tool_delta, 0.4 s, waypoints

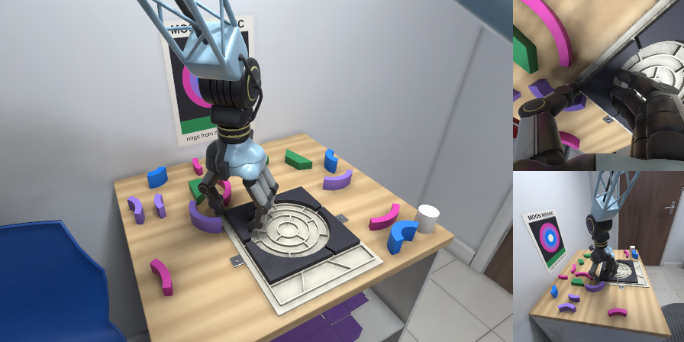R -40 435 512, 1 100 -1, 95 -1 -30, 54, tips 0 -46 175, 30 38 178, 0 32 178, -30 38 178. Base. Camera 470, 0 55 84, 100 1 0

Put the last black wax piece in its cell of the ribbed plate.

R500499504500500500485t500512498i500495499m500493499r500494499
